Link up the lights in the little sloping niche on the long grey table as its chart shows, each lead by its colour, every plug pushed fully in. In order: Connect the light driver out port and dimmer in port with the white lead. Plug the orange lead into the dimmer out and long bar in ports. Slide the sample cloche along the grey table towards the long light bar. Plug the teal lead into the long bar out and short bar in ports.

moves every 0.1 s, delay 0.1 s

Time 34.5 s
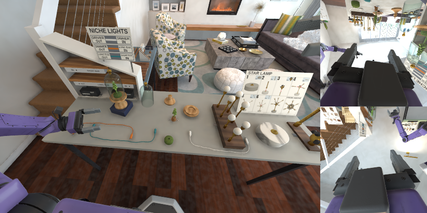C548 R587524331410525535471524407094e625544236 L423620339595514529473485595094e382544275

hold
R502504500501499498500 L505500500501501502500
R504511499503496496494 L512501499503503504494
R508522498506493492500 L524502498506507508500
R512532497509489488495 L534503498509510512497
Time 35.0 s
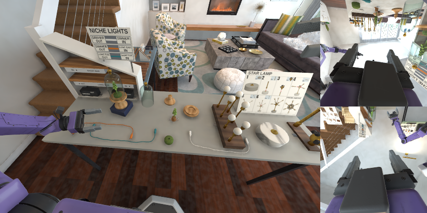C547 R588526331410527533474527407088e625544236 L425620339595515528475482595088e382544276

R516539497511487485500 L542504498512512515500
R517543496512486483496 L546504498513513516496
R518543496512486483500 L546504497513513516500e530477516
R517543496512485483496 L546504497512513516496e533477516
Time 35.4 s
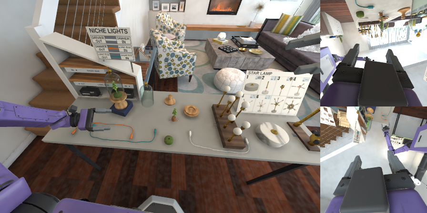C548 R593538330411538525492541409079e625545238 L438621339594527518492467594081e388538279

R517543496512485483500 L545504497512513516500e535477514
R517544497513485483496 L545505498512513516496e536478512
R517544497513486482500 L545505498513513516500
R518544497512486482495 L545505498513513517497
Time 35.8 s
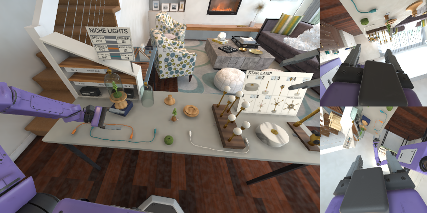C548 R598553328416552517516553417071e626547241 L453622338590542509512455588073e399531284

R518542497512486482500 L545504498513513517500
R519543497512485483496 L544504498513513516496
R519543497512485483500 L544504499513513516500
R519543498512486483496 L544504499513513516496e546483503
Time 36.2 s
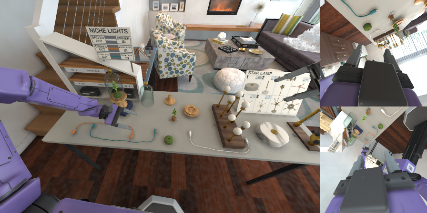C547 R604567328425565512540558429062e626549241 L468624338582557504534447578066e411525287

R519543498512486483500 L544504499513513516500
R519543498512486483495 L544503499513512516496
R520542498513486483500 L544503499513513516500
R519542498513486482496e507516491 L543503500513513516496
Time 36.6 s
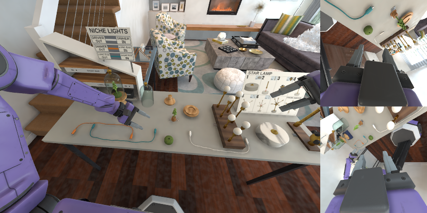C548 R611581327437577511561557445053e628552240 L482625337570571502554444563058e426520288

R519541499513486482500e507517491 L543503500512513516500
R519542499512485482496e507519491 L543503501512512516497
R519541499512485483500 L543503500513512516500
R520542499512486483500 L543503501513513516500
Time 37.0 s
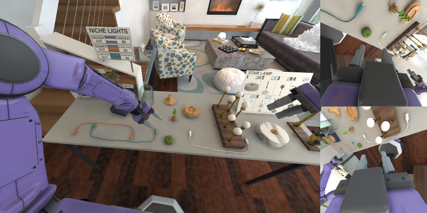C548 R617595327452587513579550465045e630557237 L496627337557582503572449546051e444517286

R516533499510489486500 L534503500511511513500e538501488
L521501500e510502498
R503507500503497496500 L508500500e483502508
Le471502514
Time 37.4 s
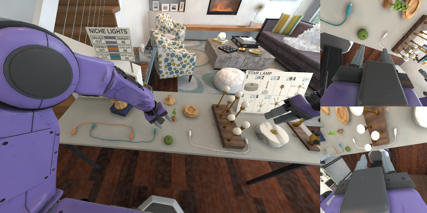C547 R621605326462591517589541480045e631562234 L506627337545589507584455532051e457517282

Le469504515
Le470505514
R504508499502498498496 L508500500502502503496e486505509
R510520500506493493500 L521501500506506508500e516503499
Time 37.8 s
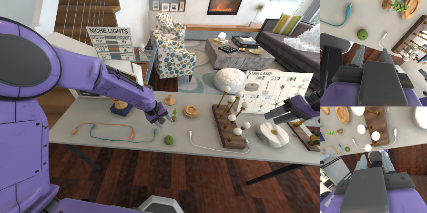C548 R622605326463591517589540480044e632563234 L507627337545589507583455532051e448518286

R515532500509489487495 L534502501510510512496
R519539500512487484500 L542503501512512515500
R518534499510488486500 L537502501511511513500e549505485
R511521499507492491500 L524501500507507509500e521505496
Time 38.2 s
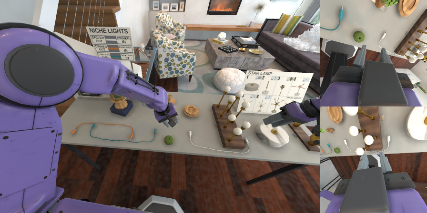C548 R626615326473594523596529494036e633566231 L517628338535593512591464519043e457519284

L509500500e494504509
Le480504516
Le476505518
Le475507518
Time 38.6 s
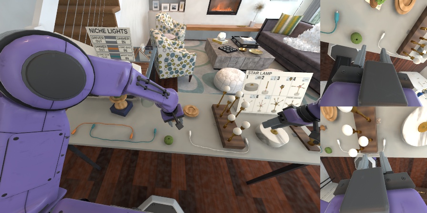C548 R628618326477594525597524501036e633569229 L521628338530594515594468513043e461521285

Le475508518
Le475510518
R502505500501499498496 L505500500502501502496e485510515
R507516501505495493500 L517500501505505506500
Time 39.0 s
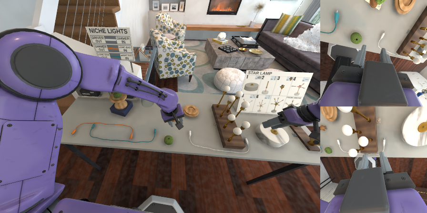C547 R628618326477594526597524500036e633569229 L521628338530594515594468513043e453523291

R512526501508491489500 L531501502509509511493
R515529500509490488500 L541501502512512515500e551509490
R513524499507491491500 L540501501511512514500e546512491
R508514499505495494500 L527500500508508510500e521513503
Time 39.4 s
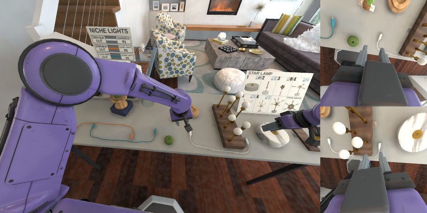C548 R632626327485594531599513510032e633572226 L531628339520596522598479501036e460526291

R501505501502498497497 Le497515515
R498500501501500499497 Le480517524
L498500501e474520528
R500500500500500500500 L500500501500500500496e474524528
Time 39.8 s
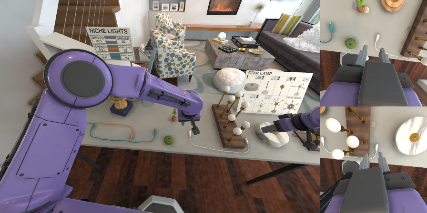C548 R633628327487593533599509514029e634573225 L536628339515596525599485495036e464531294

L511500501503503503500e492524520
L524500502507507508497e516523509
L531500502509509511500e534519498
L531500501509509511500e538515493
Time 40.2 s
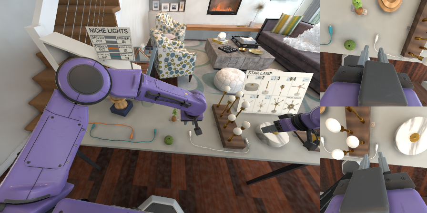C548 R633628327487593533599509514029e633574225 L540628339512595528599490491030e459538301

L522500500506506508500
hold
hold
hold
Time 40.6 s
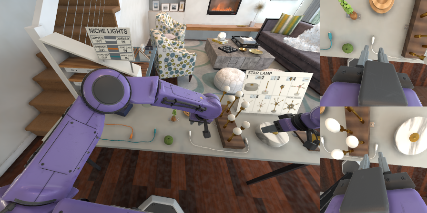C547 R633629327487593533599509514029e633573225 L546629339505594534599500484030e469543299

hold
L500500500
R501503499 L500503500
R501511498 L500511499
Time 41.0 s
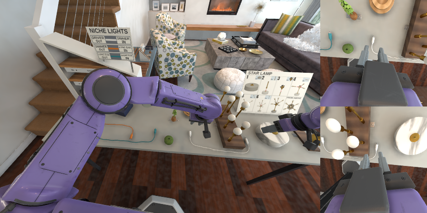C548 R633628327487593533599509514029e633573225 L546629339506594534599500484030e470542299

R502522497500500501500 L499523497
R503537495500499502500 L499538495501501500500
R505549494 L500549494e509526508
R504556496501499502500 L500556496e504537514
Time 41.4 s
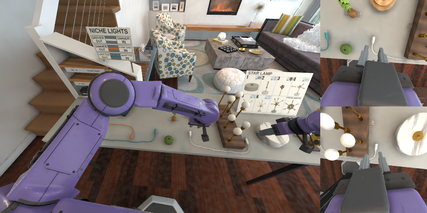C547 R634636326486593533598510514029e633574225 L546637338506594535599500483030e471545299

R502554499501499502500 L501554499e501545517
R499543504 L500544504500500499500e501537512
R497530506 L500532507e502528507
R498516505 L500517506
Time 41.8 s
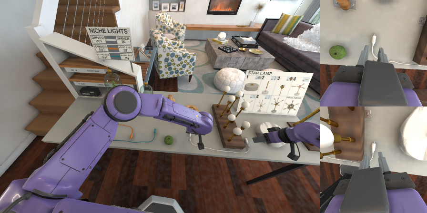C548 R634653325483593533598512515029e633574228 L546653338506594535599500483030e473557303

R499507503
hold
hold
hold
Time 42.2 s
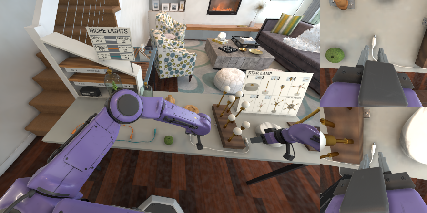C547 R634656327483593534598512515029e633573231 L546656340506594535599500483030e473561304

R497507506 L501507506500500500497e499512503
R495515512500501500503 L502515512500499500494e499524505
R493522514 L503522515e502530504
R494524513 L502525514e505529502
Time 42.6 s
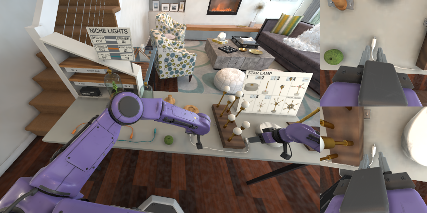C547 R633658329483593534598512515032e633572234 L547659342506594535599500483024e473564306

R495523508 L501523509
R497519503 L500520503
R498513500 L500512501
L500507500
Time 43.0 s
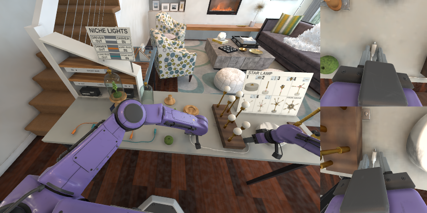C548 R631666331483593534598512515032e631572241 L547666344506594535599500484024e474572305

hold
hold
hold
R500501500500500501468 L500500500500500500476
hold
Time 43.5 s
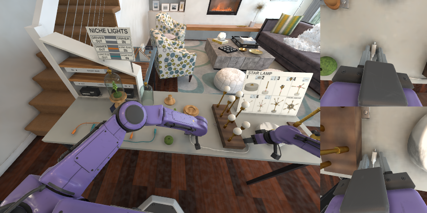C547 R631667331484593534598512515032e631572242 L547667345506593535599500484024e475573305

hold
hold
hold
hold
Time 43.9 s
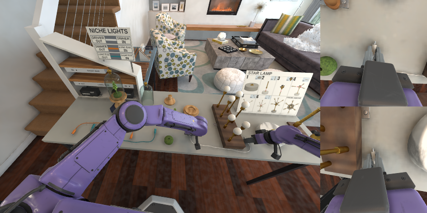C547 R631667331483593534598513515013e631572242 L547667345506594535599500484013e475573305

R502492493 L502493494e497499502
R503483486 L504484488e496495503
R501469476500501499500 L507470478e494483502
R494461469500502499500 L505460470e494470500
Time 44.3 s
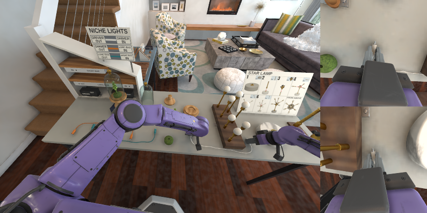C548 R632664328483593534598513515013e632572238 L548665342506594535599500484013e474572305

R477461468500503498500 L495455465e488461501
R460466471500504498500 L481455464
R446474477499505497500 L465460468499499501500
R438479481499506497500 L454465473
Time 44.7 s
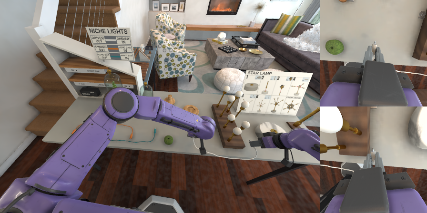C547 R624652319486593535599511511012e633578221 L546651332507593536599499484013e470561306

R435483483499506497500 L447469477
R434484485500506498500 L444470480
R435484486500505498500 L442471483499499501500
R435482488500505498500 L441472486e446467492
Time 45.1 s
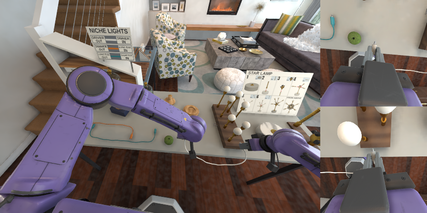C548 R604646313492593535600507504012e632582215 L530640324506593535599500484013e457546306

R435480491500505498500 L440474490e442473491
R436477494499506498500 L439475494e439478489
R438471499499506498500 L438475498499499501500e436482485
R440467503499506498500 L438475501e434486482
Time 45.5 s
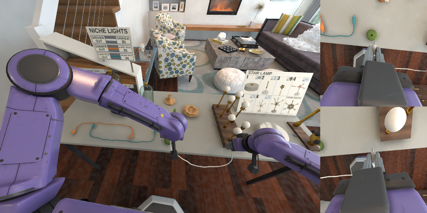C547 R583640311497594535600505498012e633577222 L511631321506594535599500485013e439536303

R442464506499505498500 L438476505e432493478
R444463508499505498500 L439477508e431498475
R445463509500505498500 L440479511e433505473
R448464509500505498500 L444480511499499500500e438509471
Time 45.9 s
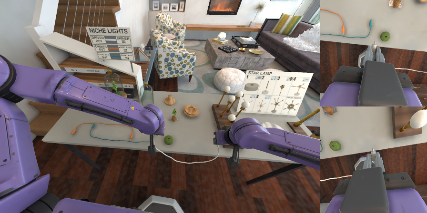C548 R564628313502594534600501491012e630560242 L491623322505594534599500485013e417532297

R456470508500504499500 L454483510e450511475
R467477506500503499500 L465487508e463510479
R481486503500502500500 L479493505e480507488
Le491503494
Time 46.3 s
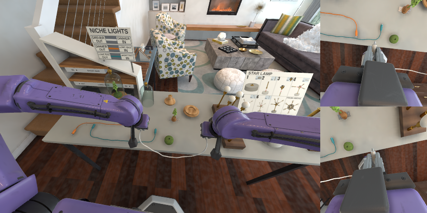C548 R551619315505594534599499487012e620546256 L477618326506594534599499486013e399536288

hold
hold
R500500500
hold
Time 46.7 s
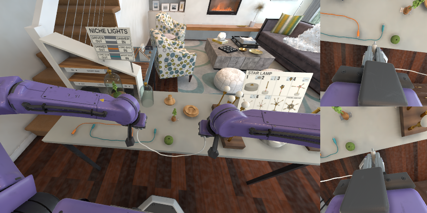C548 R549618315505594534599500486012e617544258 L475618326505594534599500486013e396536287

B497500503
B489500512
B476499526
R499498497500500500500 L498498496 B463499541
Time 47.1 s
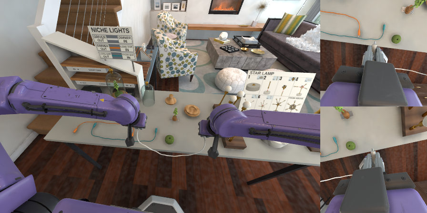C548 R549618315505594534599500486012e617543257 L475618326505594533599500486013e396536287

R497497496 L497497495501499500500 B451498553
L497498495 B442497562
L499499497 B435496571
R500500499 B431495574
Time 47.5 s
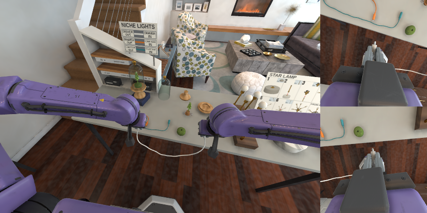C548 R549618315505594534599499486012e619543258 L475618326505594534599500487013e399536292

B429495575
L500499499 B431495573
B435496567
B443497561
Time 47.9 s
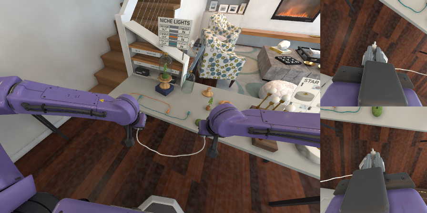C547 R549618316505594534599499486012e619543259 L474618326505594534599500487013e399536293

B452498550
B463498540
R502501503 L502501503 B476499526
L502501503 B490499512
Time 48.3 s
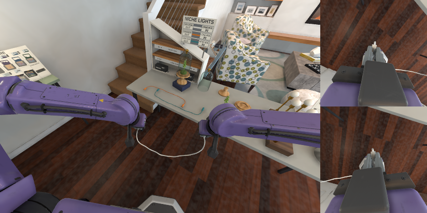C547 R549618316505594534599499486012e618543259 L474617326505594534599500487013e397536290

R502501502 L503501503 B502500505
B512500510
B521500521
L499501501 B529500530
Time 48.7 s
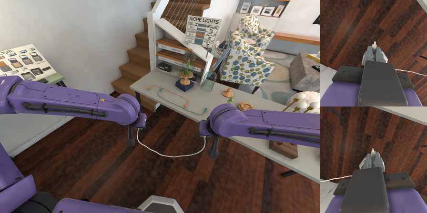C547 R549618316505594534599500486012e617544257 L475617326504594534599500487013e396536287

R498500502 B537501540
B545502548
L499501502 B552502554
B558503558
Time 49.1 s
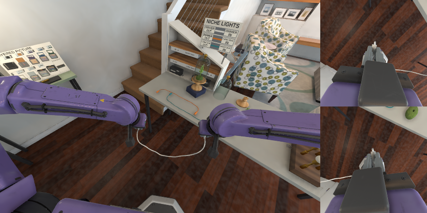C547 R549617316505594534599500486012e617544254 L475617326505594534599500487013e397536286

B564503564
R499500501 B569504569
L498500501 B573505572
B575505576
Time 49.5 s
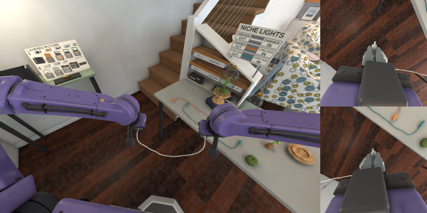C547 R549618316505594534599500486012e617543252 L474618326504594534599500487013e397536286

B577506577
R498500500 B578506577
B578506577
B576505573
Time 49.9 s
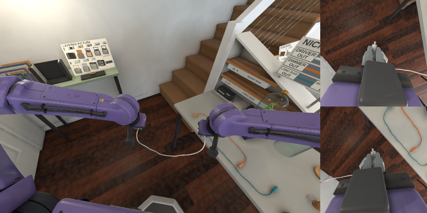C548 R548618316505594534599500486012e617543251 L474617326504594534599500487013e397536285

B573505572
B570505569
B566505565
B561504558
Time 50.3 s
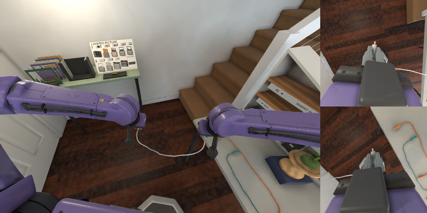C548 R548618315505594533599500486012e617543252 L474618326504594534599500487013e397536285

R500499499 B555503552
B548503545
R501499498 B541502539
L500499498 B533502531
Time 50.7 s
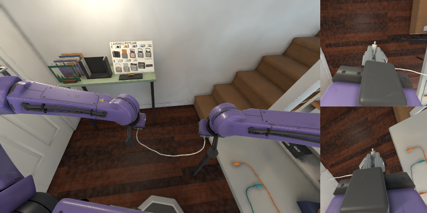C548 R549618315505594533599500486012e617543254 L474618326504594534599500487013e397536285

L500499498 B524501522
L501499498 B515501514
R501499497
B502501499
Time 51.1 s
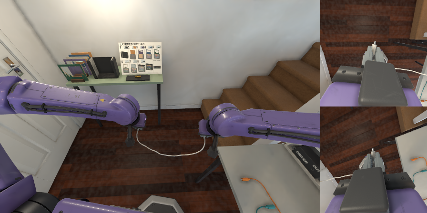C548 R549618315505594533599499486012e617543257 L475618326505594534599500487013e397536285

L501499498 B502501492
L501500499500501500500 B504501484
B506501475
R501501502 L501501502 B507501467
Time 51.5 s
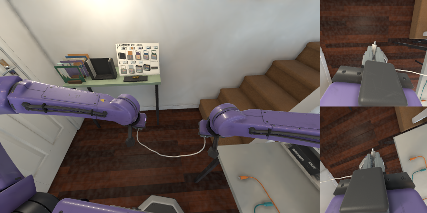C547 R549618316505594534599500486012e617544259 L475618326505594534599500486013e396536286

B509501460
B511500452
R501499498 L501499499 B513500445
R501500500 L501500501 B514500438
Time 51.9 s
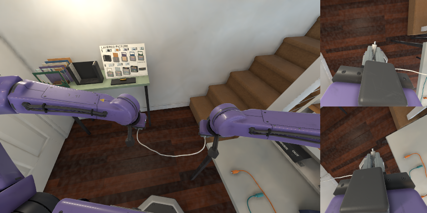C547 R549618316505594534599500486012e616544260 L475618326505594534599500486013e395536284

B516500432
B517500426
R501500499 B518500420
B519499415
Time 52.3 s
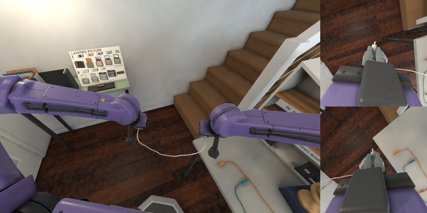C548 R549618315505594534599500486012e616544260 L475618326505594534599500486013e395536283

B520499411
L501500500 B521499407
B522499404
R501500500500501500500 B522498402
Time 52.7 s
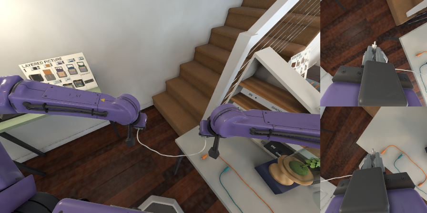C548 R549618315505594534599500486012e616544260 L475618326505594534599500486013e395536283

B522498400
B522498400
L501499499 B523498401
B523498401
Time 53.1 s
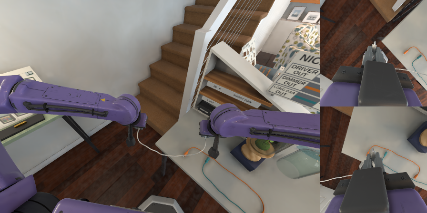C548 R550618315505594534599500485012e616544260 L475618326505594534599500486013e395536282

B522498403
B521498405
B521498408
B521498413
